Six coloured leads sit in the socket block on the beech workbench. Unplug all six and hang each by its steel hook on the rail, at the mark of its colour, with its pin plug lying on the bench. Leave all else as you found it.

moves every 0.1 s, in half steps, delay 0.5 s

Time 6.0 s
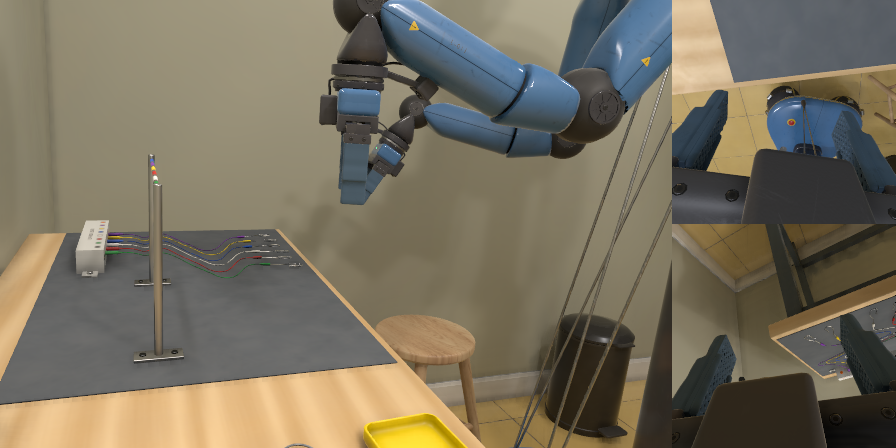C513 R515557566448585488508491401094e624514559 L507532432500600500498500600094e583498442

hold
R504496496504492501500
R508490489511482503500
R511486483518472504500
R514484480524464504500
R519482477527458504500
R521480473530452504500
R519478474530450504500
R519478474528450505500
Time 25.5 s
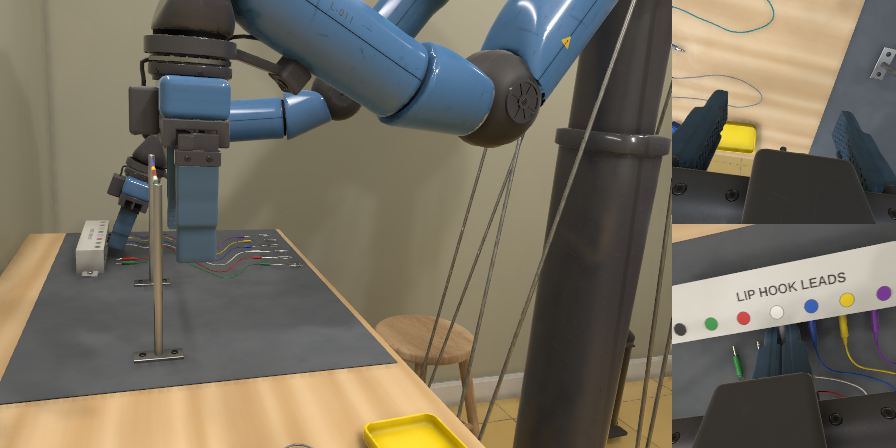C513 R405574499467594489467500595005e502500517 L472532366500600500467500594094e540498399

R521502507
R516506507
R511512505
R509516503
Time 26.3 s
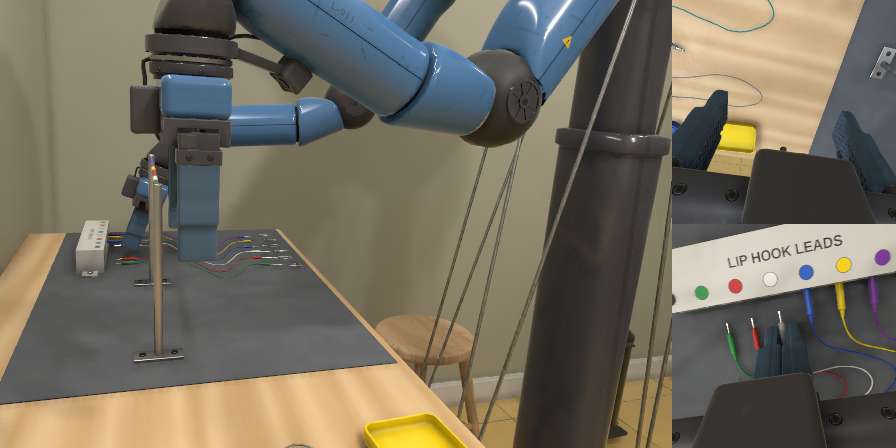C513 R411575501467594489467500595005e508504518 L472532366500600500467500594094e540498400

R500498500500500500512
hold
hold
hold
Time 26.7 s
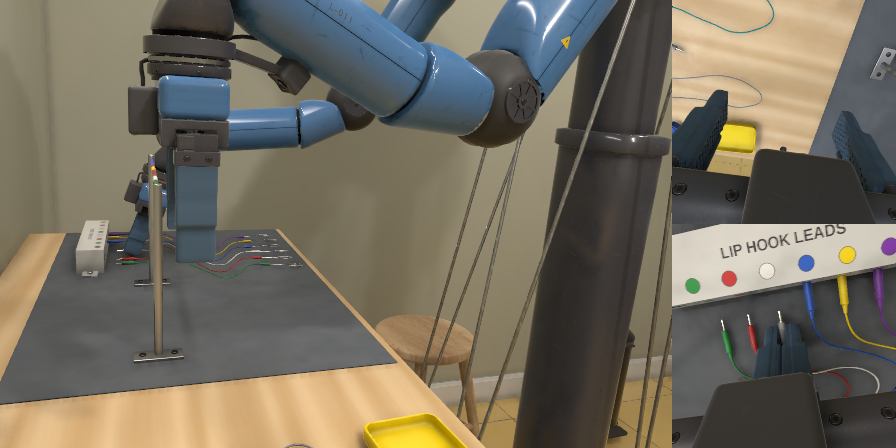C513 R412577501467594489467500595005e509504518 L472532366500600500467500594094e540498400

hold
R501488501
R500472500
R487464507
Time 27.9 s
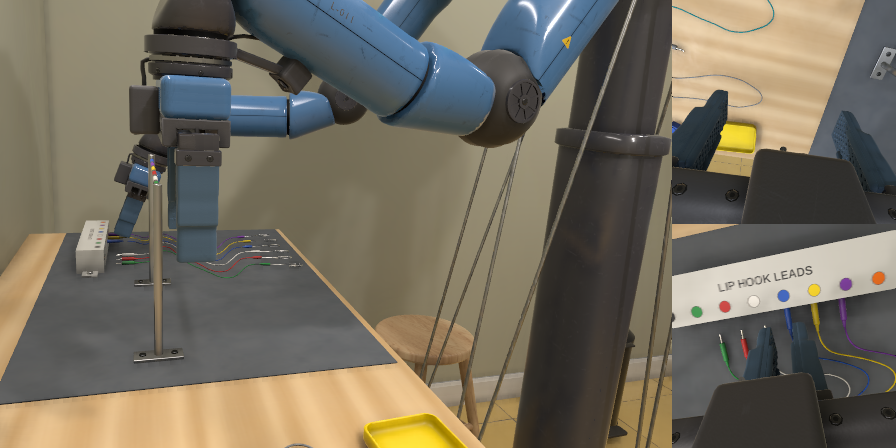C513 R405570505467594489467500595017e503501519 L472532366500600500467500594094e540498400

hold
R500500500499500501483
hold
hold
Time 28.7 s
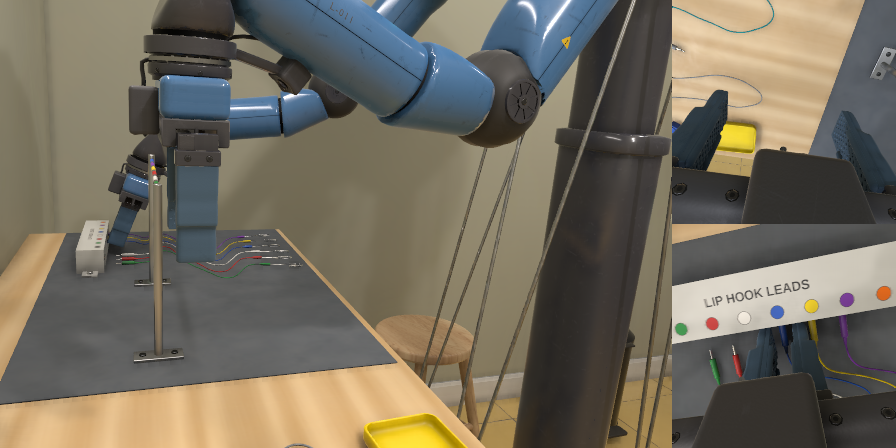C513 R403574504466593488467500595017e500499519 L472532366500600500467500594094e540498400

R506500503
R513500504
R519500507
R523500508501500499500
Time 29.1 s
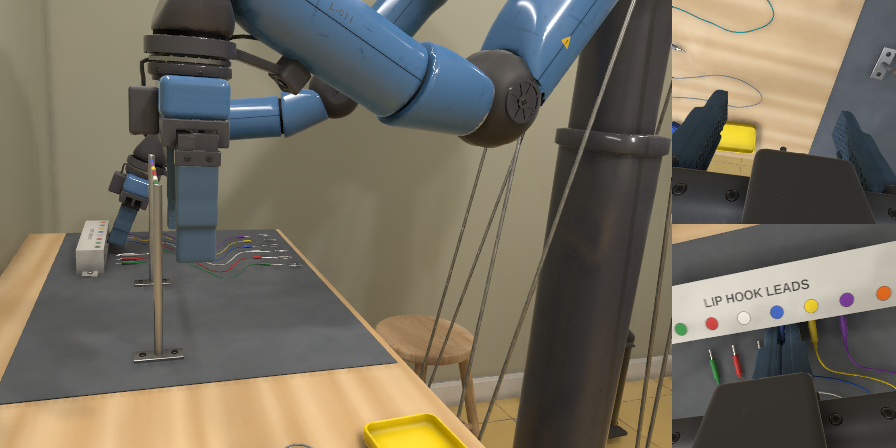C513 R403574504466593488467500595005e500499519 L472532366500600500467500594094e540498400

R523502508
R519504507
R516510504
R511514503
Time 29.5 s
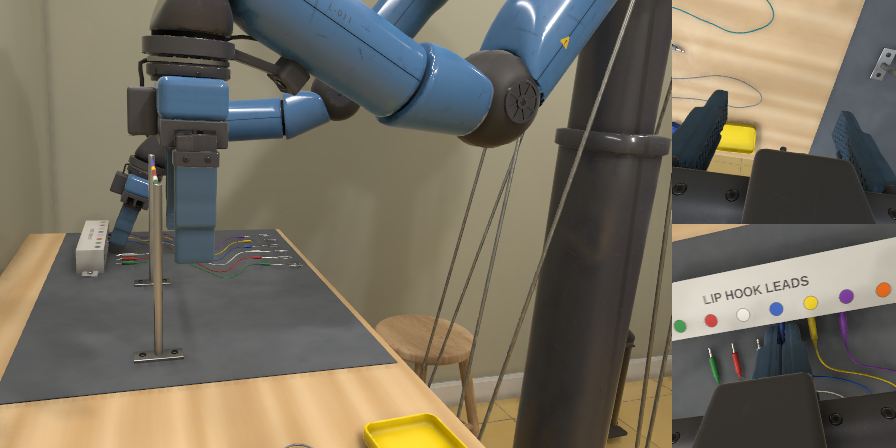C513 R404574505466593488467500595005e501500519 L472532366500600500467500594094e540498399

R507512501
hold
R500500500
hold
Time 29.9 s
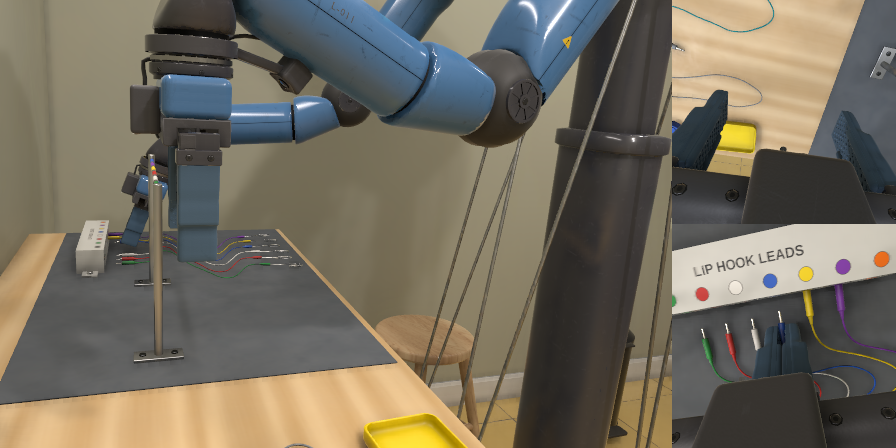C513 R409575507466593488467500595005e507503520 L472532366500600500467500594094e540498400

R500500500500500500512
hold
hold
hold
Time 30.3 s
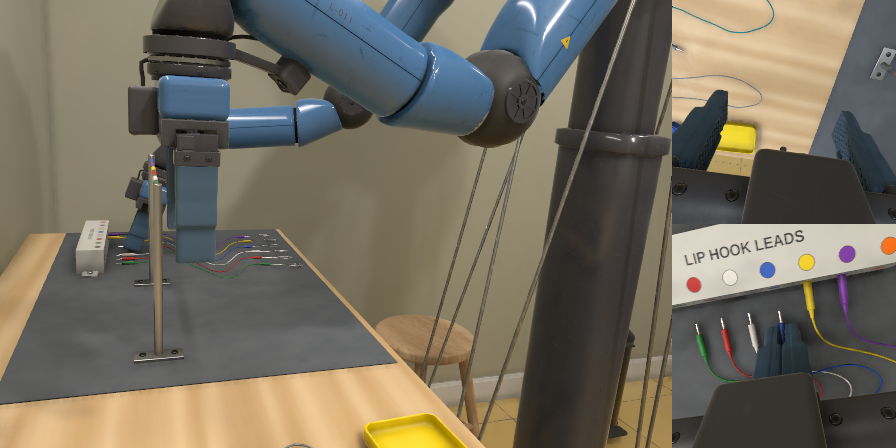C513 R410576507466593488467500595005e507503520 L472532366500600500467500594094e540498400

hold
R501488501
R500472500
R486462509
R466462521499500501500
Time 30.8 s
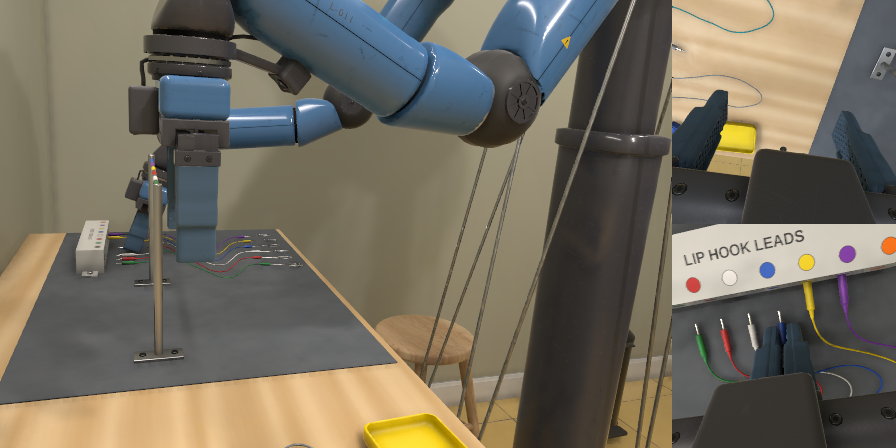C513 R410577507466593489467500595014e507503520 L472532366500600500467500594094e540498400

R461480521
R469508515
R480522506
R490524502
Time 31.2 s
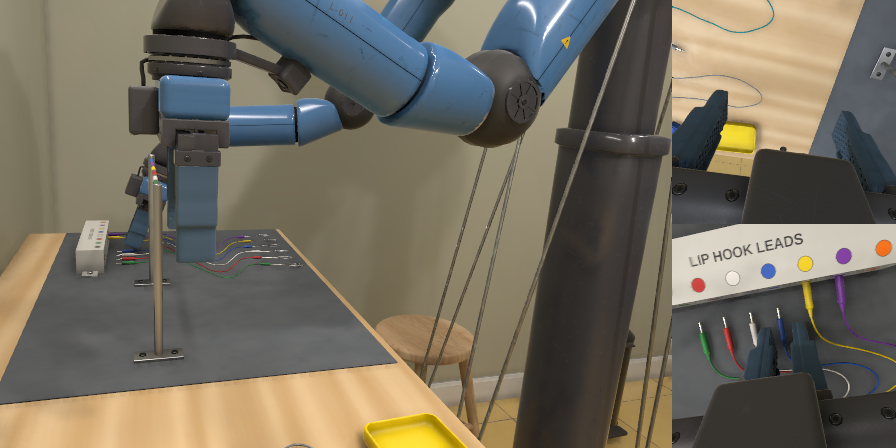C513 R409573507466593488467500595017e507503521 L472532366500600500467500594094e540498400

R496514499
hold
hold
R500500500
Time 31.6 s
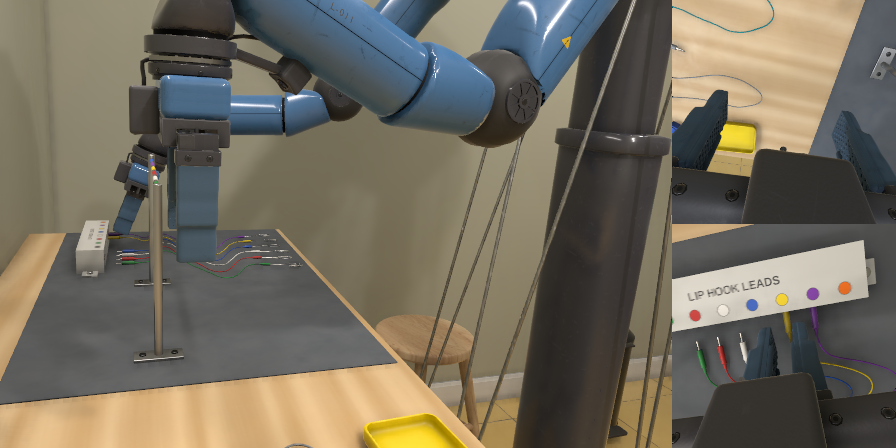C513 R403570510466593488467500595017e501500522 L472532366500600500467500594094e540498400

hold
R500500500500500500483
hold
hold
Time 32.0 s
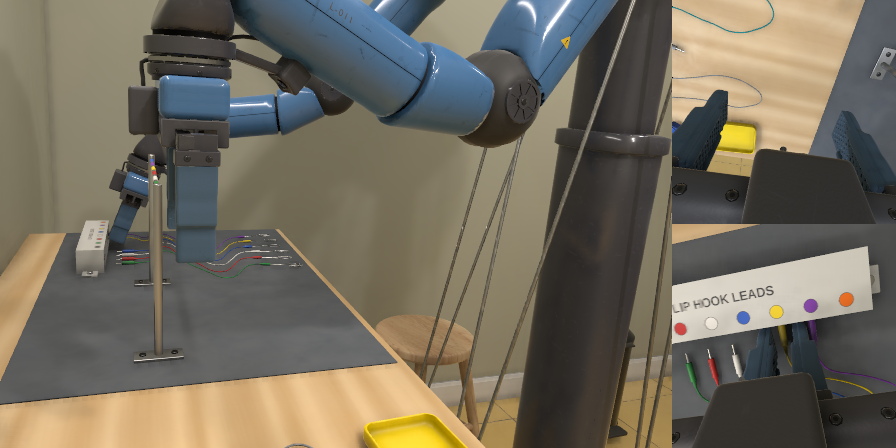C513 R401574510466593488467500595017e498498522 L472532366500600500467500594094e540498400

hold
hold
hold
hold
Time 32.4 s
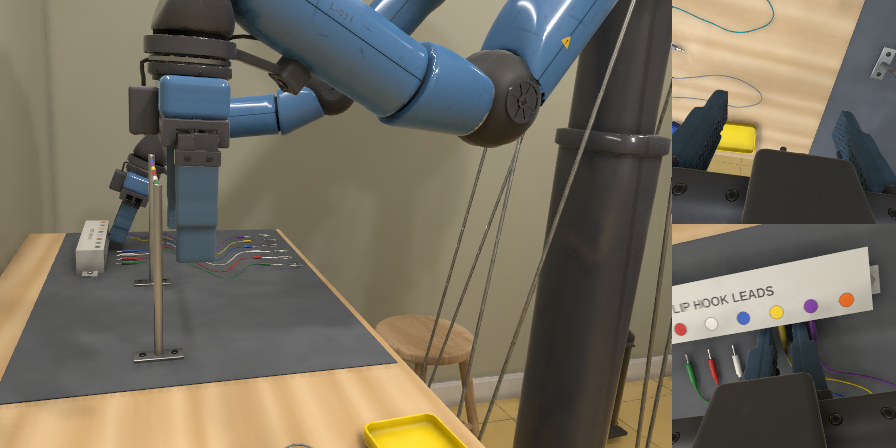C513 R401574510466593488467500595017e498498522 L472532366500600500467500594094e540498400

R506500503
R513500504
R519500507
R523500508
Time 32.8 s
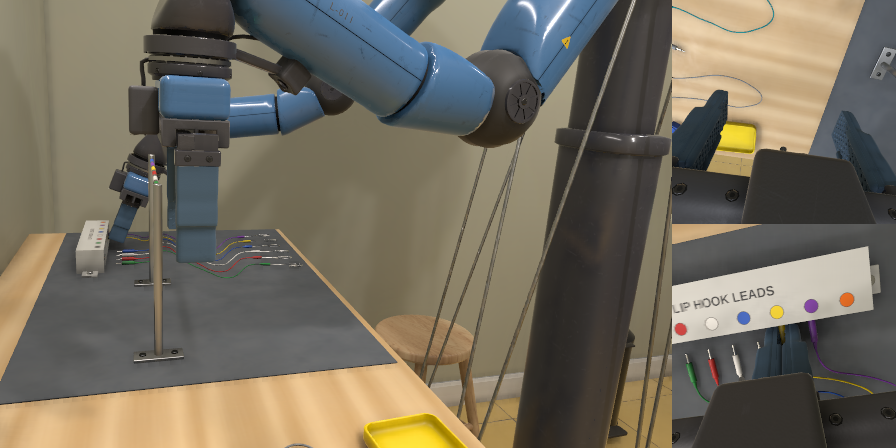C513 R401574510466593488467500595005e498498522 L472532366500600500467500594094e540498399

R523502508
R519504507
R513508504
R510514504
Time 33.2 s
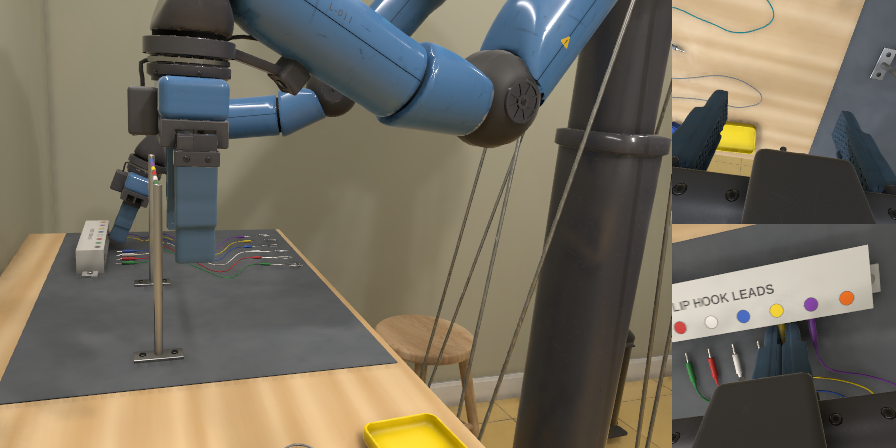C513 R402574511465593488467500595005e501500522 L472532366500600500467500594094e540498399

R507512501
R504506501
hold
hold
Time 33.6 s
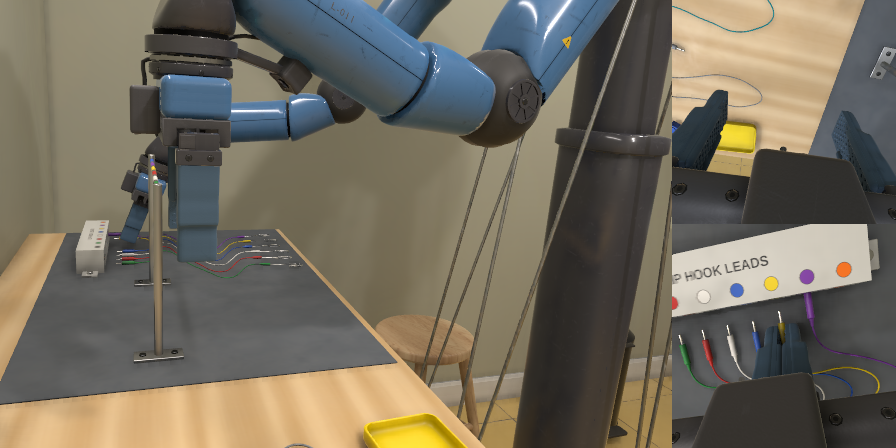C513 R406574512466593488467500595005e504502522 L472532366500600500467500594094e540498400

R500498500500500500512
hold
hold
hold
